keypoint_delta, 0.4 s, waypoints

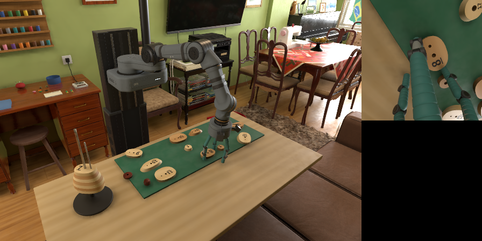R 157 708 906, -9 99 7, -80 -12 59, 88. Base. Camera 1526, 0 49 87, 100 1 0

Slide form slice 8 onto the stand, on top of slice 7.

R499457500494500505502500498 B500500500
